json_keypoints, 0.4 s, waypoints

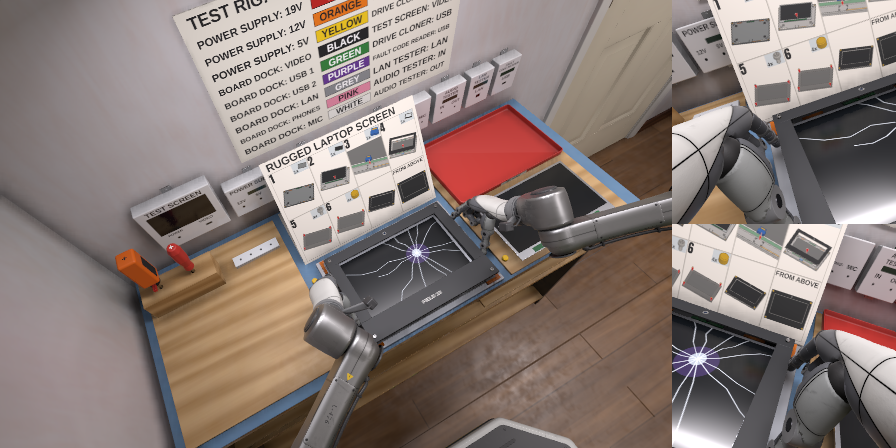R 667 -152 844, -1 34 -94, 100 -5 -3, 74, tips 8 -13 132, 16 108 135, 7 47 80, -11 43 71. L 663 207 850, 0 -32 -95, -100 -7 3, 75, tips 8 13 132, 15 -108 135, 6 -47 80, -11 -44 71. Base. Camera 335 300 1726, 51 -17 -85, -46 -88 -10
{"right": {"points": [668.1, -192.8, 956.6, 620.3, -149.5, 845.0, 714.2, -154.2, 842.6], "thumb": [8.4, -12.8, 132.1], "index": [15.8, 108.2, 135.2], "middle": [7.1, 46.6, 80.1], "ring": [-10.6, 43.1, 71.0]}, "left": {"points": [663.6, 245.7, 963.2, 615.8, 204.1, 850.9, 710.3, 210.2, 848.3], "thumb": [8.3, 13.4, 131.9], "index": [15.3, -108.0, 134.8], "middle": [6.5, -47.0, 80.4], "ring": [-10.7, -43.6, 70.9]}, "base": [0.0, 0.0, 0.000]}

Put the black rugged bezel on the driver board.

{"right": {"points": [666.8, -183.9, 958.6, 626.8, -139.6, 847.4, 705.4, -143.4, 845.4], "thumb": [9.4, -2.4, 135.0], "index": [22.8, 98.2, 138.3], "middle": [7.2, 46.6, 80.2], "ring": [-10.6, 43.1, 70.9]}, "left": {"points": [663.1, 238.0, 965.0, 623.3, 195.5, 852.8, 702.5, 200.7, 850.8], "thumb": [9.3, 1.9, 134.9], "index": [22.3, -98.5, 137.8], "middle": [6.5, -47.5, 80.4], "ring": [-10.7, -44.0, 70.9]}, "base": [-0.1, -0.1, 0.000]}
